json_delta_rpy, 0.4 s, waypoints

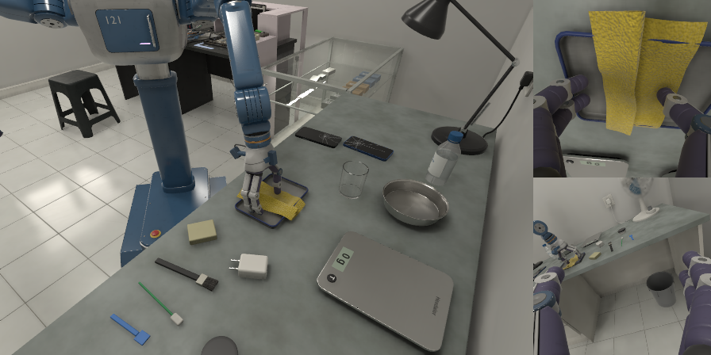R 575 -311 951, 68 72 -11, 64 -67 -37, 126, tips 0 -75 146, 12 74 147, -12 74 147. L 679 335 824, 18 11 -98, -71 70 -5, 76, tips 0 48 147, 12 -45 146, -12 -45 147. Camera 1218 226 1316, -77 15 -61, 18 98 2

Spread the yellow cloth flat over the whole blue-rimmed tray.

{"right": {"position": {"x": 0.5, "y": 0.5, "z": -0.3}, "rotation": {"roll": -0.1, "pitch": 0.1, "yaw": 0.0}, "index": {"index_x": 0.0, "index_y": -0.1, "index_z": 0.0}, "middle": {"middle_x": 0.0, "middle_y": -0.1, "middle_z": 0.0}}, "left": {"position": {"x": 1.0, "y": 0.7, "z": 3.9}, "rotation": {"roll": -0.3, "pitch": -0.1, "yaw": -0.1}, "grip": 0.42, "thumb": {"thumb_x": 0.0, "thumb_y": -10.9, "thumb_z": -1.3}, "index": {"index_x": 0.0, "index_y": 12.7, "index_z": 0.0}, "middle": {"middle_x": 0.0, "middle_y": 12.7, "middle_z": 0.0}}}
